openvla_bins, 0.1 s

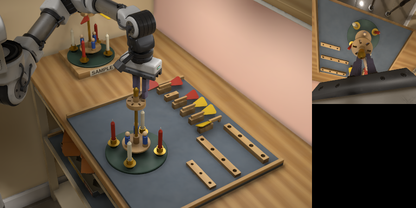R -44 -33 1277, -2 80 60, -88 -30 36, 15. Base. Camera 973, 2 -80 -60

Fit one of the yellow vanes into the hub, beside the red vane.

128 125 126 128 128 128 51 128 128 128
